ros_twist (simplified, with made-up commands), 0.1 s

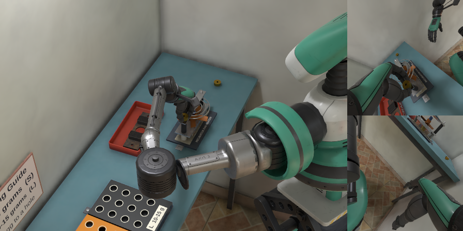R 261 -200 694, 0 0 -100, 70 71 0, 96, tips 15 -12 123, 21 106 124, 4 106 125, -12 107 122, -28 104 102. L 433 207 919, 0 1 -100, -38 93 1, 18, tips 16 -30 125, 24 -63 125, 6 -63 125, -10 -42 56, -22 -42 51. Base. Camera -554 938 2123, 59 -41 -70, -57 -82 0

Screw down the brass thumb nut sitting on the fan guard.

right_twist: {linear: {x: 0.000, y: 0.000, z: 0.000}, angular: {x: 0.00, y: 0.00, z: 0.00}}
right_gripper: {position: 0.096}
right_thumb: {thumb_x: 0.000, thumb_y: 0.000, thumb_z: 0.000}
right_index: {index_x: 0.000, index_y: 0.000, index_z: 0.000}
right_middle: {middle_x: 0.000, middle_y: 0.000, middle_z: 0.000}
right_ring: {ring_x: 0.000, ring_y: 0.000, ring_z: 0.000}
right_little: {little_x: 0.000, little_y: 0.000, little_z: 0.000}
left_twist: {linear: {x: -0.005, y: -0.005, z: 0.000}, angular: {x: 0.02, y: -0.01, z: -2.09}}
left_gripper: {position: 0.003}
left_thumb: {thumb_x: -0.009, thumb_y: 0.003, thumb_z: 0.008}
left_index: {index_x: 0.000, index_y: 0.000, index_z: 0.000}
left_middle: {middle_x: 0.000, middle_y: 0.000, middle_z: 0.000}
left_ring: {ring_x: 0.000, ring_y: 0.000, ring_z: 0.000}
left_little: {little_x: 0.000, little_y: 0.000, little_z: 0.000}
cmd_vel: {linear: {x: 0.000, y: 0.000}, angular: {z: 0.00}}
